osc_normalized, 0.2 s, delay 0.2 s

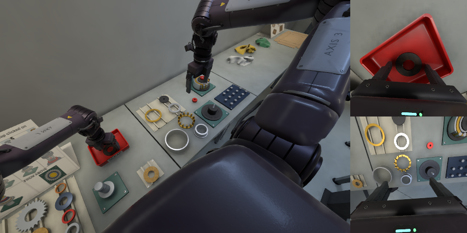R 417 -463 281, 0 0 -100, 0 -100 0, 110. L 566 23 25, 0 0 -100, -60 -80 0, 87. Base. Camera 113 -53 674, 46 -41 -79, -66 -75 0

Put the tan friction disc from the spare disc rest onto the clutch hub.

[0.000, 0.000, 0.000, 0.000, 0.000, 0.000, -1.00, -0.002, 0.003, 0.097, 0.000, 0.000, 0.000, -0.58, 0.000, 0.000, 0.000]
